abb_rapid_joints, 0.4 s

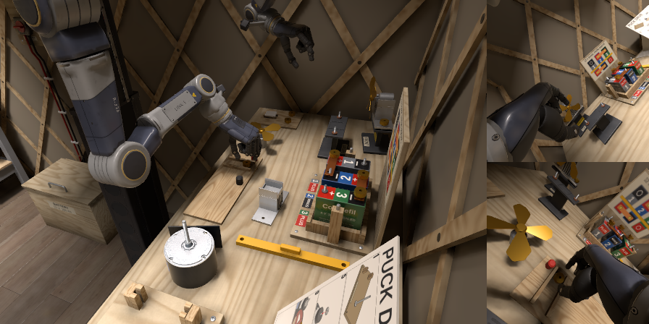R joints 9 10 -93 94 -25 -83 75, 267 96 48, 0 0 -100, 98 18 0, 21, tips 15 21 124, 16 72 125, 7 44 74, -10 40 66, -21 39 60. L joints 20 99 131 116 -59 -115 -164, 364 346 260, 48 -21 -85, -78 35 -52, 31, tips 15 -15 125, 15 -78 125, 6 -43 74, -10 -41 66, -22 -39 59. Torso joints 711. Base. Camera 579 -625 574, -34 75 -57, 92 38 -5
T_ROB_R: MoveAbsJ [9.2,10.5,-93.0,94.3,-25.1,-83.4,75.2], vmax, fine, tool0;
T_ROB_R: g_MoveTo 21.5;
T_ROB_R: Set_thumb [15.1,21.5,124.3];
T_ROB_R: Set_index [15.5,72.2,125.4];
T_ROB_R: Set_middle [6.6,43.7,74.1];
T_ROB_R: Set_ring [-9.8,40.0,65.8];
T_ROB_R: Set_little [-21.1,38.7,59.5];
T_ROB_L: MoveAbsJ [20.1,98.9,130.9,115.8,-59.0,-115.4,-163.7], vmax, fine, tool0;
T_ROB_L: g_MoveTo 30.6;
T_ROB_L: Set_thumb [15.2,-15.1,124.6];
T_ROB_L: Set_index [15.0,-78.2,125.5];
T_ROB_L: Set_middle [6.1,-43.3,74.2];
T_ROB_L: Set_ring [-9.8,-40.6,65.7];
T_ROB_L: Set_little [-21.6,-38.7,59.4];
Set_torso [710.6];
Set_base [0.0,0.0,0.0];

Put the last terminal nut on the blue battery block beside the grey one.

T_ROB_R: MoveAbsJ [10.3,10.3,-95.0,90.2,-25.8,-79.9,78.0], vmax, fine, tool0;
T_ROB_R: g_MoveTo 21.9;
T_ROB_R: Set_thumb [15.1,21.4,124.3];
T_ROB_R: Set_index [15.5,72.6,125.4];
T_ROB_R: Set_middle [6.6,43.7,74.3];
T_ROB_R: Set_little [-20.8,38.6,59.5];
T_ROB_L: MoveAbsJ [20.1,98.9,130.9,115.7,-58.9,-115.3,-163.7], vmax, fine, tool0;
T_ROB_L: g_MoveTo 30.3;
T_ROB_L: Set_thumb [15.1,-14.6,124.6];
T_ROB_L: Set_index [15.0,-78.0,125.5];
T_ROB_L: Set_middle [6.1,-43.8,73.6];
T_ROB_L: Set_ring [-9.9,-40.7,64.9];
T_ROB_L: Set_little [-21.3,-38.8,58.6];
Set_base [0.1,0.1,0.0];
